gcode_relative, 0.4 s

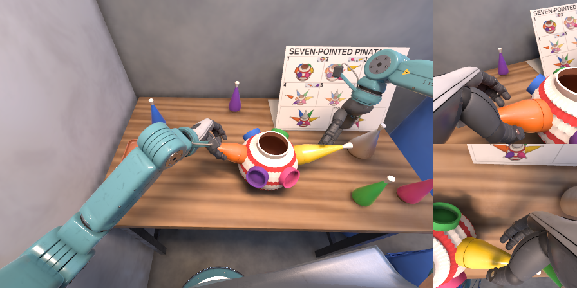R 404 -384 145, -50 71 -49, 25 -42 -87, 48, tips 14 14 125, 21 78 126, 4 75 126. L 455 -96 142, -6 -56 -83, -99 16 -4, 49, tips 14 -11 125, 22 -76 125, 4 -73 125. Base. Camera 137 -15 571, 60 -12 -79, -20 -98 0

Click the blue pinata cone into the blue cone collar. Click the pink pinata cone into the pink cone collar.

T1 G91 G1 X8.8 Y-44.3 Z34.6 A-10.2 B-0.8 C1.1 S88.5
T1 M100 (thumb) 0.6 -14.4 0.1
T1 M100 (index) 0.0 15.6 0.2
T1 M100 (middle) 0.0 14.1 0.6
T2 G91 G1 X6.5 Y16.9 Z42.9 A4.9 B-8.2 C10.4 S89.1
T2 M100 (thumb) 0.6 13.2 0.2
T2 M100 (index) 0.1 -16.8 0.1
T2 M100 (middle) -0.1 -16.6 0.2
